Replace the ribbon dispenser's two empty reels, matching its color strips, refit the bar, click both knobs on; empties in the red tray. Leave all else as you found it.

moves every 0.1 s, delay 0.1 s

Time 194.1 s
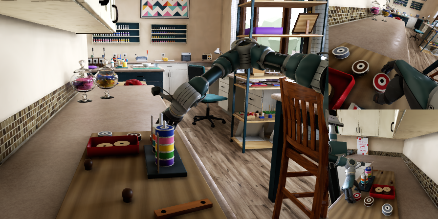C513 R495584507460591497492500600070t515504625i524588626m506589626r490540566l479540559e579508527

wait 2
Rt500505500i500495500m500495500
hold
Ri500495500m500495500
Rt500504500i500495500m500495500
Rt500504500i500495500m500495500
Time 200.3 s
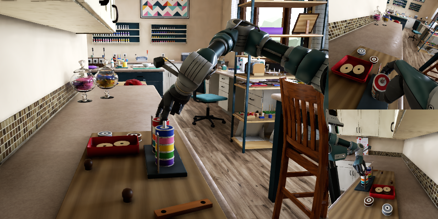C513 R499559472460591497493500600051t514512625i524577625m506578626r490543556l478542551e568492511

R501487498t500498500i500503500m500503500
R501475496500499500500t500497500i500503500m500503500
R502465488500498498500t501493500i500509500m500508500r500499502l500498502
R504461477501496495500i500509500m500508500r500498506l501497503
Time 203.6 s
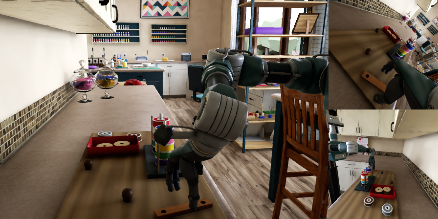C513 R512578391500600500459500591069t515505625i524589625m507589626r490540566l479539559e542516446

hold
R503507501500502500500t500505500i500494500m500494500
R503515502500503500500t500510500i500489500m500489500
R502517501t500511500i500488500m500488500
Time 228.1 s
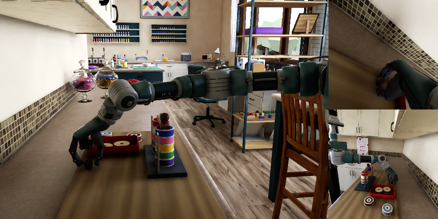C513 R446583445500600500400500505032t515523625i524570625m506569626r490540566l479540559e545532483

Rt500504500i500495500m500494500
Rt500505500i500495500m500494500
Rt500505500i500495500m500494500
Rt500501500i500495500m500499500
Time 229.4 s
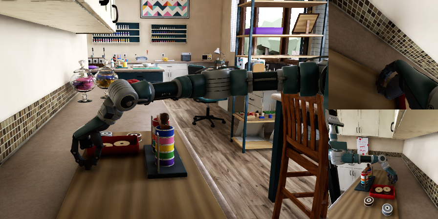C513 R446583445500600500400500505020t516528624i523563625m506562626r491540561l479540555e545531483

R501486499l500500498
R501484499r500500497l500500498
R501486499r499501498l500501498
R502492498t500511497i500495498m500493497
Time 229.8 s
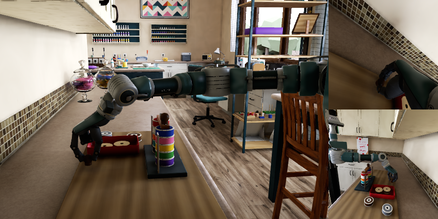C513 R446578445500600500400500505020t515528625i523563625m506563626r491540558l479540553e545529483

Rr500501499l500501499
R501500499r500501499l500501499
Rt500512497i499496499
Rr500501499
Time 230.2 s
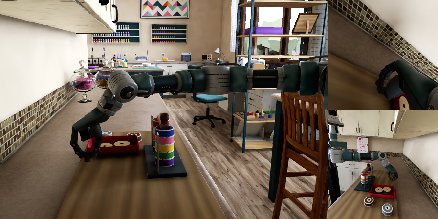C513 R446577445500600500400500505019t515528624i524562625m507562626r490541557l478541551e545528483

Rm499493497r500501499
Rt501512497i499495499
Rt501513497r499501499
R502498499
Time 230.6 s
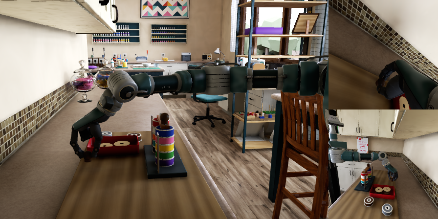C513 R446577445500600500400500505019t515528625i524563625m506562626r490542556l478542551e545528483

R507491502500499500500
R513483505500498500500
R522476510500497500500
R531473514500497499500
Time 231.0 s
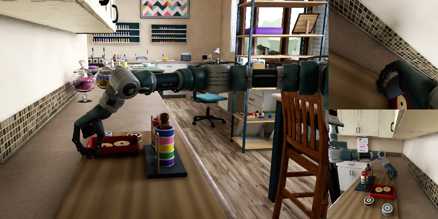C513 R450572447500600500400500503019t516529625i524563625m506562626r490543556l478542551e548526491

R536472517500497499500
R538472517500497500500
R539474517500497499500
R539475518500496499500
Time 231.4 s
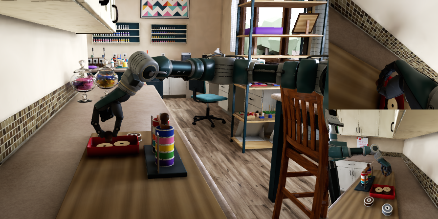C513 R464560455499600500400499498019t516529625i524563625m506562626r490543556l478542551e557520507

R540476519500496499500
R541477519499496499500
R541478519499497499500
R540479519500497499500
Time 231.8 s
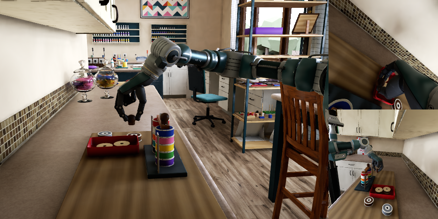C513 R481551463500600500400500493019t516529625i524563625m506562626r490543556l478542551e569517521

R538482517500497499500
R535487515500497499500
R526495512500497500500
R517501507
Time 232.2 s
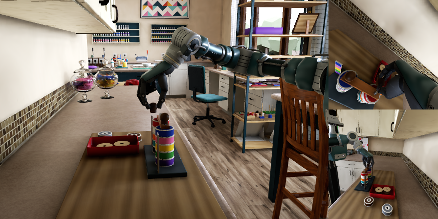C513 R497544471500600500401500489019t516529625i524563625m506562626r490543556l478542551e581516530

R508503502500499499500
hold
hold
R501499499
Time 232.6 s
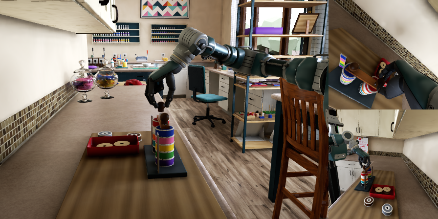C513 R499545473500600500401500487019t516529625i524563625m506562626r490543556l478542551e583517531

hold
Rt500512497
hold
hold
hold
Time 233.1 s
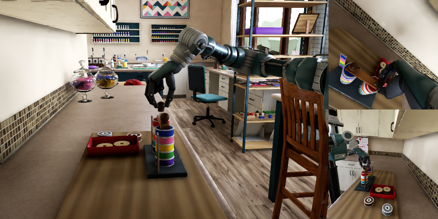C513 R499545473500600500401500487019t516529625i524563625m506562626r490543556l478542551e583517531

R501503498
R501507498
R501509499
R501508499
R501505499
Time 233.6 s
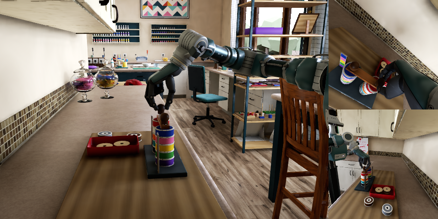C513 R499548473500600500401500487019t516529625i524563625m506562626r490543556l478542551e583518531

hold
hold
hold
hold
R501499499t500506499i500497499m500497499
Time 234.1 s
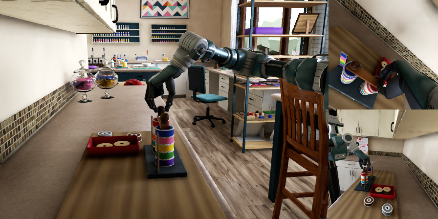C513 R499549473500600500401500487019t516529625i524563625m506562626r490543556l478542551e583518531

R501498499t499500500i500499500m500499500
R501498499t500499500i500501500m500501500
R501497499t500499500i500502500m500502500
Rt500498500i500503500m500502500
R501496498t500497500i500503500m500503500
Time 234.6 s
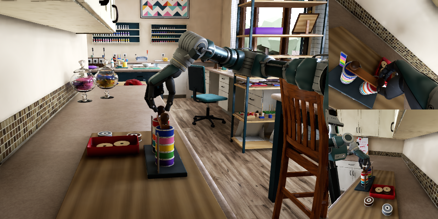C513 R499548473500600500401500488023t516527625i524565625m506564626r490543556l478542551e583518531

R501491498500500501500t500493500i500508500m500509500r500500503l500499503
R501485498499500502500t500493500i500509500m500510500r500499504
R503484500497500507500r500498507l501498506
R504487501496500512500
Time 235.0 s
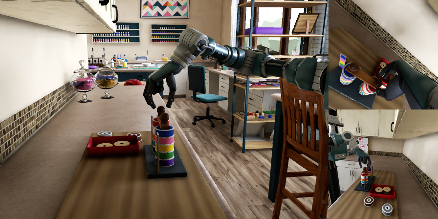C513 R499544473498600499401498488039t515520625i524573626m506574626r490542559l478541554e585517532

R504493501497500509500r500500503l500500503
Rr500500502l500500502
R500499498499500501500r500500502
hold
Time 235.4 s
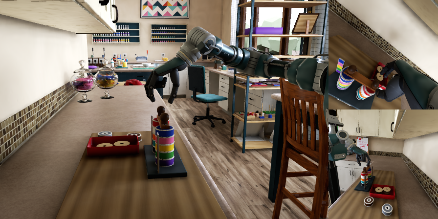C513 R500541473488599495402487488042t515518625i524575626m506575626r490541564l478540558e588518534

Rr500500502l501500501
hold
hold
R500500498
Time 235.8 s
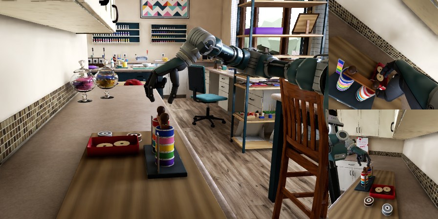C513 R500541473487599495402487488042t515518625i524575626m506575626r490541566l479539559e589519534

Ri500501500m500500499
Rt515507500i500510500m500505500r500499501
Rt541527492i501532495m500525502r500500517l500499506
Rt551548477i502552484m500550497r497527548l497507529
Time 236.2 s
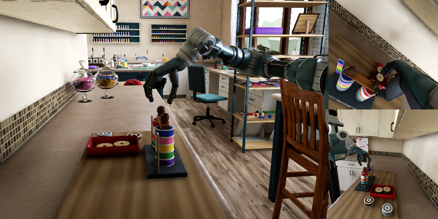C513 R500541473487599495402487488045t534526625i525588625m506584627r490539571l479539561e588519534

Rt535562461i502550477m498563482r493579545l488539544
Rt500562455m498544481r493597514l480576522
Rt487540470i500512490m498526481r496575483l482571498
Rt491516487i500507493m500507494r500524488l492536489
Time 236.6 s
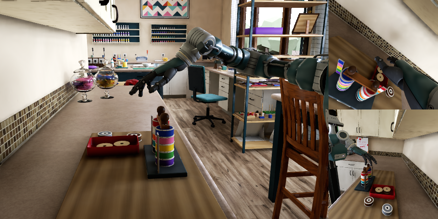C513 R500541473487599495402487488029t563598577i526637603m504647609r483634607l460607598e588519534

Rt497500501i497494506m500494504r500503497l497509494
Rt498485511i491463523m499455520r501479512l500495503
Rt488472514i491431527m500412503r504431510l507462512
Rt476460508i495424514m502410465r507408476l517430492
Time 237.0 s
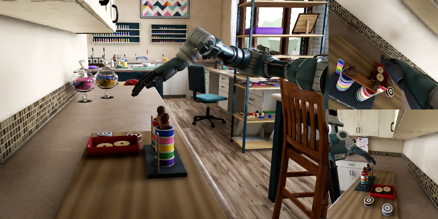C513 R500541473487599495402487488000t555588587i518603624m504599626r484609618l460603599e588519534

Rt468458495i499449502m502445450r506431451l518435466
Rt476470491i501474496m502483464r503473454l505464460
Rt488484495i500490498r501497480l504492476
Rt495495498r500500494l503500493
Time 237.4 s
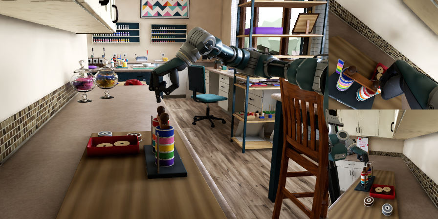C513 R500541473487599495402487488000t524547581i517551625m506544575r490540568l476538564e588519534

R501500499t497497499i500497499l502501495
R501504499
R501508498i500499500
R501510498
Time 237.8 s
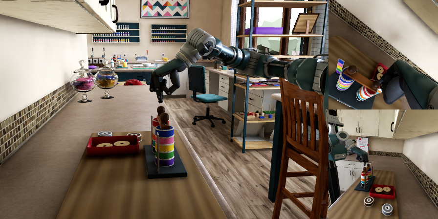C513 R500543473487599495402487488000t521544581i517548624m506544575r490540567l478539559e589519534

R501509498
R501509499
R502511499
R502515499
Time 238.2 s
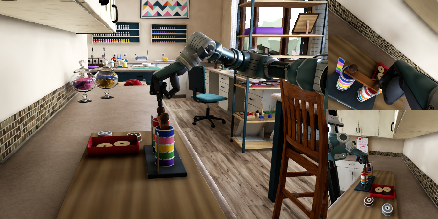C513 R500545473486599494402485488000t521544581i517548625m506544575r490540567l478539559e589520534

R501517499501500498500
R501517499
hold
hold
R502506499
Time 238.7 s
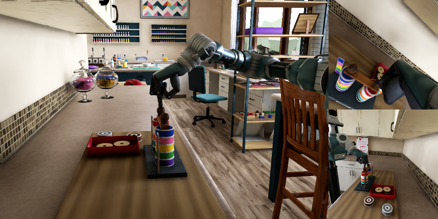C513 R499545473485599494402484488000t521544581i517547624m506544575r490540567l478539559e589521534

R502496498
R501489491
R503483481
R506487470
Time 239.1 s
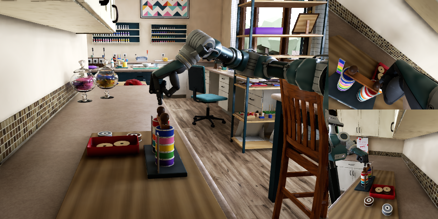C513 R500541470488599495402487488000t521544581i517548625m506544575r490540567l478539559e586519533

R506494463
R504499461
R504501463
R504503470
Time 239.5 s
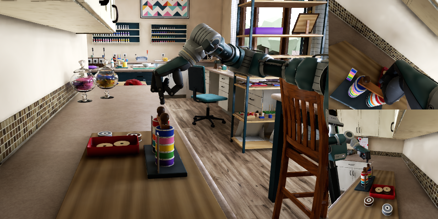C513 R502540455487599495402487488000t521544581i517548625m506544575r490540567l478539559e577516527

R504506479
R503509488
R502512495e499503499
R501513498e502503502
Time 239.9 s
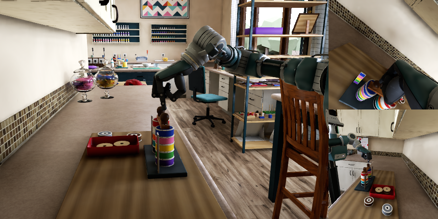C513 R502544449487599495402487488000t521544581i517548625m506544575r490540567l478539559e574517525

R501512499
R501514499
R501517499
R501518499
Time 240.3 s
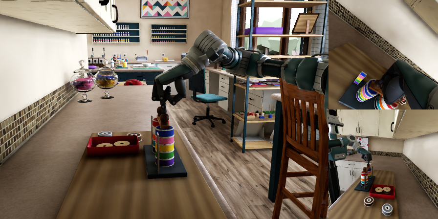C513 R502545449485599495402484489000t521544581i517547624m506544575r490540567l478539559e575518525

hold
hold
R502507499i500502501
R502495499
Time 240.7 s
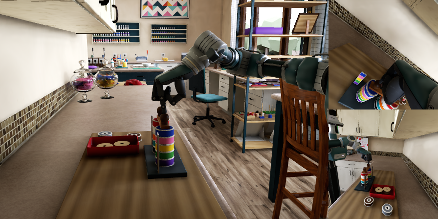C513 R502545449485599495402485488000t521544581i517548624m506544575r490540567l478539559e575517525

R501481499
R504467499
R514462499
R522465501
